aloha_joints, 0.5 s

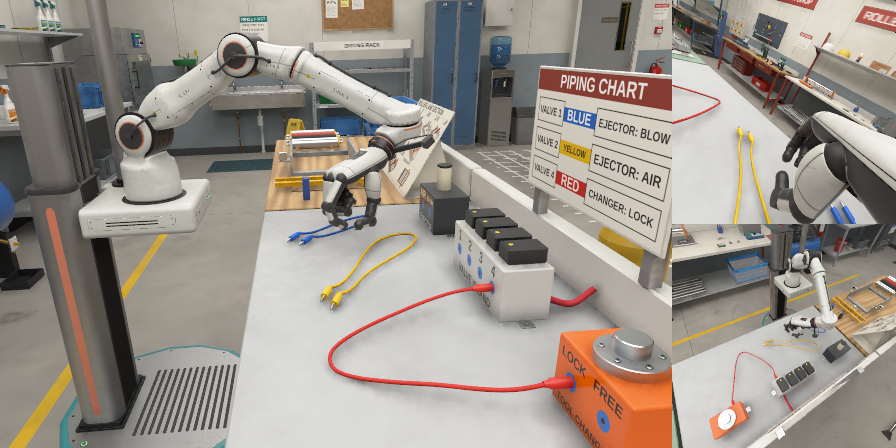R joints 19 52 66 -81 119 106, 566 -365 82, -13 -27 -95, -88 -40 24, 7, tips 24 46 155, 26 87 157, 9 62 106, -14 57 94, -31 55 85. Torso joints 533. Base. Camera 456 -1367 460, 8 94 -34, 100 -9 -3
[0.332, 0.904, 1.147, -1.409, 2.083, 1.855, 0.05, 0.024, 0.046, 0.155, 0.026, 0.087, 0.157, 0.009, 0.062, 0.106, -0.014, 0.057, 0.094, -0.031, 0.055, 0.085, 0.533, 0.000, 0.000, 0.000]

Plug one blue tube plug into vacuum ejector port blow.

[0.346, 0.967, 1.050, -1.404, 2.447, 1.866, 0.05, 0.024, 0.046, 0.155, 0.025, 0.087, 0.157, 0.009, 0.062, 0.106, -0.014, 0.057, 0.094, -0.030, 0.055, 0.084, 0.533, 0.000, 0.000, 0.000]
